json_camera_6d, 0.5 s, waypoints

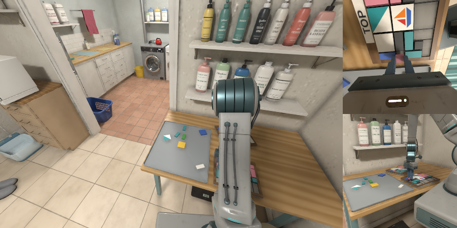R 280 291 755, 0 78 63, -27 60 -75, 22. Base. Camera 749, 0 -78 -62
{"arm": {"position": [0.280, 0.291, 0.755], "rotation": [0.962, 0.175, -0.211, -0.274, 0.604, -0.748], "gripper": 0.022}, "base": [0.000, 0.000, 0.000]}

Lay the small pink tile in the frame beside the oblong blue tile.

{"arm": {"position": [0.282, 0.297, 0.757], "rotation": [0.961, 0.174, -0.214, -0.276, 0.607, -0.746], "gripper": 0.017}, "base": [0.000, 0.000, 0.000]}
